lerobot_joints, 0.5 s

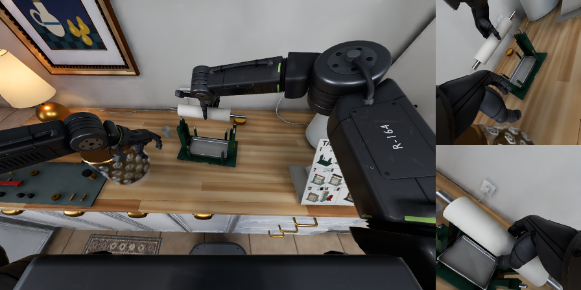R joints 105 6 -112 81 70 -67 92, 597 46 274, 0 5 -100, 99 -14 -1, 44, tips 12 10 104, 18 67 105, 3 67 106, -11 67 102, -23 65 92. L joints 115 78 -126 132 71 -44 25, 427 234 237, 0 0 -100, -82 57 0, 42, tips 13 -12 104, 20 -67 106, 5 -67 105, -9 -34 56, -18 -33 49. Torso joints 909. Base. Head 0 52. Camera 129 1 657, 61 0 -79, 0 -100 0
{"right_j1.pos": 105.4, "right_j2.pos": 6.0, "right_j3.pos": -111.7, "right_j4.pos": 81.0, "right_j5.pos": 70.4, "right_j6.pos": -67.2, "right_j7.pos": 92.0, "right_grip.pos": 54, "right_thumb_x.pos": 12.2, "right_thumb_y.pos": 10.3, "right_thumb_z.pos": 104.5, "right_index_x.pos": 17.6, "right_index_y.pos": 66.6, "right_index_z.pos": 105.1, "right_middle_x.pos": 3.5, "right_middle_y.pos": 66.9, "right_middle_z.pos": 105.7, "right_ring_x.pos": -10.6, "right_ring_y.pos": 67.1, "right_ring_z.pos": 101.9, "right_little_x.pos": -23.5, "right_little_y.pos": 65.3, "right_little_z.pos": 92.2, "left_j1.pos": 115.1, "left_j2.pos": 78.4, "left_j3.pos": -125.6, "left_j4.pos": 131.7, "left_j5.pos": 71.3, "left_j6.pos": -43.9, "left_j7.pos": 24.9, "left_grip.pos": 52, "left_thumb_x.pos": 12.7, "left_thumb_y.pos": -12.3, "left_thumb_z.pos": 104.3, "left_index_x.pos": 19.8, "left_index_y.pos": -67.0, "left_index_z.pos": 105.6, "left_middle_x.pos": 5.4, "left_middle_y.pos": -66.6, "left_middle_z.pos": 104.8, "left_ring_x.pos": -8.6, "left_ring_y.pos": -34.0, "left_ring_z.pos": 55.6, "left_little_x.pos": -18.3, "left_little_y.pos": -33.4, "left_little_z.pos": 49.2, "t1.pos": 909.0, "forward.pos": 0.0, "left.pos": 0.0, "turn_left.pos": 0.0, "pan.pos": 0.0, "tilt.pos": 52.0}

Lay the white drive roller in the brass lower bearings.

{"right_j1.pos": 100.3, "right_j2.pos": 4.8, "right_j3.pos": -115.8, "right_j4.pos": 80.2, "right_j5.pos": 64.8, "right_j6.pos": -63.1, "right_j7.pos": 96.8, "right_grip.pos": 36, "right_thumb_x.pos": 12.7, "right_thumb_y.pos": 42.1, "right_thumb_z.pos": 95.6, "right_index_x.pos": 17.3, "right_index_y.pos": 49.6, "right_index_z.pos": 101.4, "right_middle_x.pos": 4.1, "right_middle_y.pos": 57.2, "right_middle_z.pos": 103.0, "right_ring_x.pos": -10.6, "right_ring_y.pos": 63.9, "right_ring_z.pos": 101.2, "right_little_x.pos": -23.4, "right_little_y.pos": 63.8, "right_little_z.pos": 92.3, "left_j1.pos": 115.1, "left_j2.pos": 78.6, "left_j3.pos": -125.6, "left_j4.pos": 131.9, "left_j5.pos": 71.1, "left_j6.pos": -44.0, "left_j7.pos": 25.0, "left_grip.pos": 52, "left_thumb_x.pos": 12.6, "left_thumb_y.pos": -12.0, "left_thumb_z.pos": 104.7, "left_index_x.pos": 19.3, "left_index_y.pos": -67.0, "left_index_z.pos": 105.2, "left_middle_x.pos": 5.4, "left_middle_y.pos": -67.1, "left_middle_z.pos": 104.9, "left_ring_x.pos": -8.5, "left_ring_y.pos": -34.1, "left_ring_z.pos": 54.9, "left_little_x.pos": -18.1, "left_little_y.pos": -33.6, "left_little_z.pos": 48.8, "t1.pos": 909.5, "forward.pos": 0.0, "left.pos": -0.1, "turn_left.pos": 0.0, "pan.pos": 0.0, "tilt.pos": 52.0}
